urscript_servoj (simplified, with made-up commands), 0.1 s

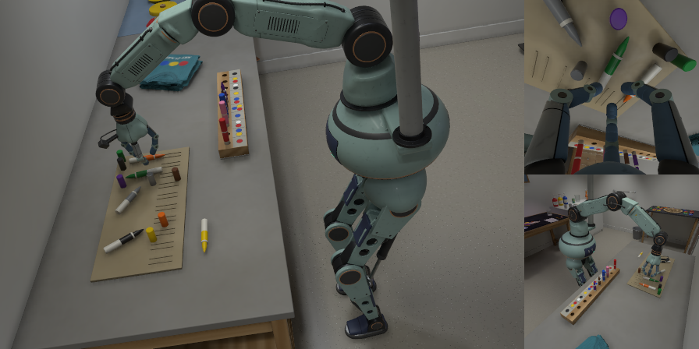R joints 1 59 60 -7 58 87, 628 -36 855, -6 -11 -99, 11 -99 10, 32, tips 0 -24 147, 21 12 146, -21 12 146. Torso joints 300. Base. Camera 226 1161 1720, 4 -77 -64, -99 5 -13
servoj([0.0122, 1.0260, 1.0491, -0.1287, 1.0209, 1.5209])
rq_move(197)
set_thumb([0.000, -0.024, 0.147])
set_index([0.021, 0.012, 0.146])
set_middle([-0.021, 0.012, 0.146])
set_torso([0.300])
set_base([0.000, 0.000, 0.0000])

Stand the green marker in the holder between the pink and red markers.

servoj([-0.0073, 1.1385, 0.8749, -0.1582, 1.0753, 1.5150])
set_middle([-0.021, 0.012, 0.147])
